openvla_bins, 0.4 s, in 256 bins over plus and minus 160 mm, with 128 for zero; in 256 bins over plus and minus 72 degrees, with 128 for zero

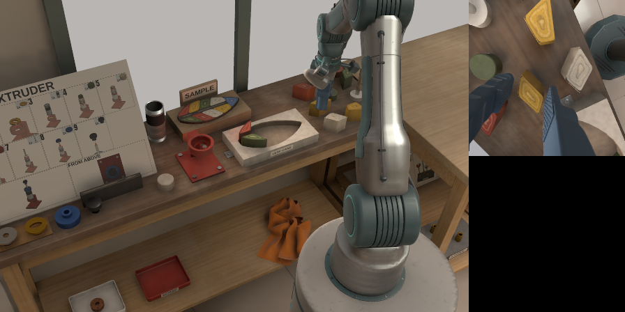R 250 -147 1605, -1 73 68, -32 64 -70, 50. Base. Camera 1049, 2 -72 -69

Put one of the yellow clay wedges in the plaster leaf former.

129 131 134 128 128 128 75 128 128 128
